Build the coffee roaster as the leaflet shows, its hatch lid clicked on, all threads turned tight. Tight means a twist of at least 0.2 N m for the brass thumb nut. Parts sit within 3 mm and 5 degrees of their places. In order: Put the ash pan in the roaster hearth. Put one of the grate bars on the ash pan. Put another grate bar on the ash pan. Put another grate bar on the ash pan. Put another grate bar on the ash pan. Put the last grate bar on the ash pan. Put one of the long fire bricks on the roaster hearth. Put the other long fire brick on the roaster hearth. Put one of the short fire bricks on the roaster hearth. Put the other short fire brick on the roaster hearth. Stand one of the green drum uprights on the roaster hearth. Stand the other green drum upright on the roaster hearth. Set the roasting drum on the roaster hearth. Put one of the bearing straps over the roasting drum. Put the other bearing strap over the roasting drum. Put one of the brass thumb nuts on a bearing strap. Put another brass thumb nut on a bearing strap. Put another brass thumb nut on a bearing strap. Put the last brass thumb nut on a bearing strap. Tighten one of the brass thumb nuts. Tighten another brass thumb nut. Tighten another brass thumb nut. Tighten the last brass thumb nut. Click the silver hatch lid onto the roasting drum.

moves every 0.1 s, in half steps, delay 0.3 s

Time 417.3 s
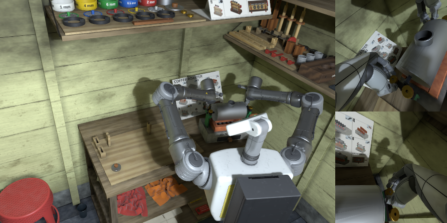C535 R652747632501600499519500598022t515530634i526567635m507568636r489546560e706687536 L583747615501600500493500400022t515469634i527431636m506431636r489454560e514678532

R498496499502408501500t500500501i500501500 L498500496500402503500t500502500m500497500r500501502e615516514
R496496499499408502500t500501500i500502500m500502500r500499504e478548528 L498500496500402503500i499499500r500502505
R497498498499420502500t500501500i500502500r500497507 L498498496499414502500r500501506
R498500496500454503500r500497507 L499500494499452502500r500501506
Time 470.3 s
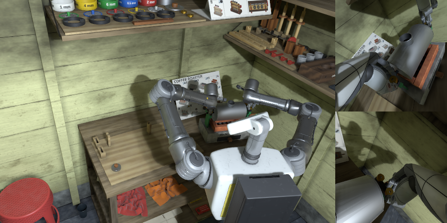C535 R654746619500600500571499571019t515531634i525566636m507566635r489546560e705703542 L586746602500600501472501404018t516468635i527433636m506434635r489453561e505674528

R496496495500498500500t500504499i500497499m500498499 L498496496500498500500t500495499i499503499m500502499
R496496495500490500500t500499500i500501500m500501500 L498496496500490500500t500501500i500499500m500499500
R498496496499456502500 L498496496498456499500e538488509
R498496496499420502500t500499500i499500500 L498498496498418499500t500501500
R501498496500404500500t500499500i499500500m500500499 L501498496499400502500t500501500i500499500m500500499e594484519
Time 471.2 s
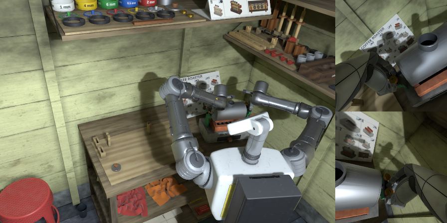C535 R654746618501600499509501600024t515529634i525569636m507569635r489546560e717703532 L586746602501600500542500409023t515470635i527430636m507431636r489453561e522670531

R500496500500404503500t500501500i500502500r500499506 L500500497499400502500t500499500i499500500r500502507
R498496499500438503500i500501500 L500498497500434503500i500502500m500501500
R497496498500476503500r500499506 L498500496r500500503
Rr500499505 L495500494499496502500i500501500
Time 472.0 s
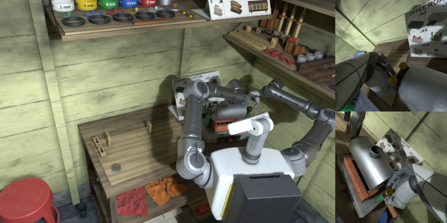C535 R654746618500600500431500573028t515528634i525573636m507572635r489544570e722702528 L586746601500600500597500475029t515472634i526427635m507427635r489456571e547675535

R498500499 L498498499
R501500498r500500501 L498498499
L498500499
R501498498
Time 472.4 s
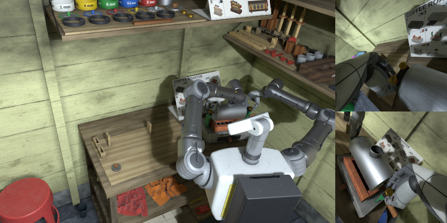C535 R654746618500600500431500573028t515528634i525573636m507572635r489543570e722702528 L586746602500600500597500475029t515472634i526427635m507427635r489456571e547675535

hold
hold
Rt500502500i500497500m500498500 Lt500498500i500502500m500502500
Rt501505500i500494500m500495500 Lt501495500i500505500m500505500
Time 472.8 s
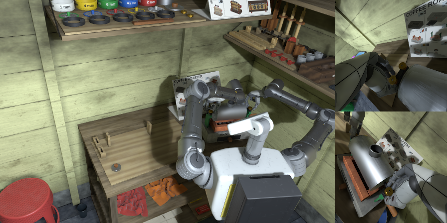C535 R655746619500600500432500573028t515528634i525573636m507572635r489543571e722702528 L586747602500600500597500475029t515472634i526427635m507427635r489456571e548675535

Li500505500m500505500
Rt500500499i500494500m500495500 Lt501496500i500505500m500505500
Rt500499500i500499500m500495500 Lt500501500i500505500m500505500
Rt500505499i500497499m500499499 Li500501500m500505500
Rt501512498i499495498m500498498r500500497 Lt501495499i499502499m500501499
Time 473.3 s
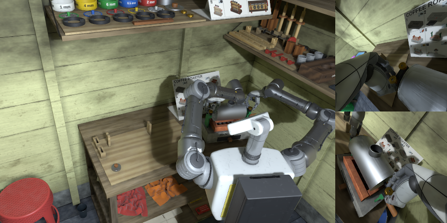C535 R655746619500600500432500573022t515530634i526568636m507568635r489543571e722702528 L586746602500600500597500475021t515469634i526431636m506432636r489456571e548675535

Rt502516496i499494498m500497498 Lt501487497i499503498m500502498r500500498
Rt501512497i499495498r500500497 Lt502484496i499506498m500503497r500500497
Rt501511497r500500497 Lt501488497i499505499m500504498r500500497
R497498498501510498500t501511497i499494498r500500497 L497498498500510500500t501490497r500500497
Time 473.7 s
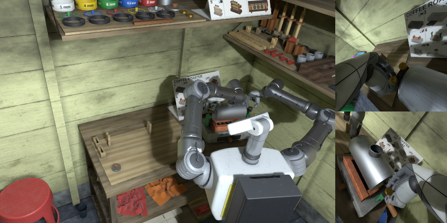C535 R655747619500600500431500573020t515531634i526567636m507567635r489543569e722702528 L586746602500600500597500475020t515469634i525432635m507434635r489456570e548675535

R498498496501548498500t501511497m500495498r500500497 L497498498500548500500t501490497i499506498r500500497
R498498496500584500500t501511497r500501497 L497498498501584498500t501489497m500505498r500500497e425474492
R495498497500600500500t501512497i499493498r500501497 L495498497501602498500t501488497i499507498r500499497
R494498498500604500500t501513497m499494498r500501497 L497496498501606498500t501486496m500505498r500499497
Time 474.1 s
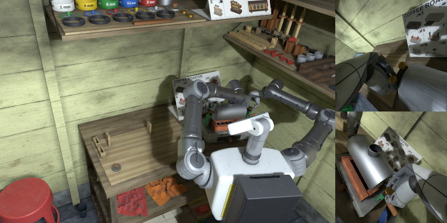C535 R655747619500600500444500583019t515532634i526567635m507568635r489543566e722702527 L586747602500600500592500460019t516468634i525432636m507434635r489456566e543674535

R496498499501604498500t501514496i499492498r500501497 L497496498501606498500t501485496i499508498m500506498r500499497e397502487
R498496499501604498500t501514496e440496551 L500498497501606498500t501486496r500499497
R497496498501604498500t501515496r500501498 L498498496501606498500t501486496
R497496498500594497500t501515496r500502499 L498496496501596498500t501486496r500499499
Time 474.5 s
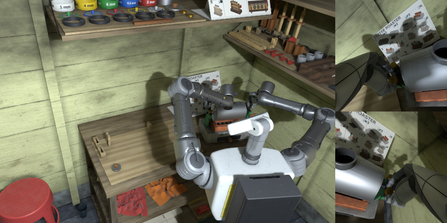C535 R655747619500600500517500599019t515532634i526566635m506567635r489545562e717702532 L586747602500600500538500408018t516468634i525432636m507434635r489455563e522670532

R497496498500556497500t501514496 L497496498501558498500t501486496r500499499
Rt501515496r500501500 Lt501486496
R502498494498504499500t501514496 Lt501486496
Rt501514496 Lt501486496
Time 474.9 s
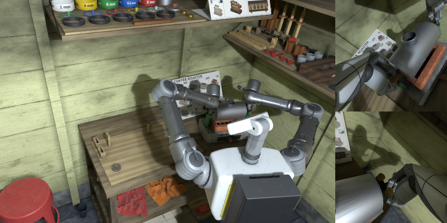C535 R654746619500600500570500571018t516532634i526566635m506567635r489546560e707702540 L586747602499600501478500403018t516467634i526432636m507434635r489454561e508673529

R497496498500500500500t501514496 Lt501486496
R497496498500498500500t501510497i499495498m500496498 Lt500490497i499506498m499504498
R497498498500496500500t500503500i500499500m500499500 L498496496498496499500t500497500i500502500m500501500
R498498496500484500500t500499500i500501500m500501500 L500496497500484500500t500501500i500499500m500499500e517494504
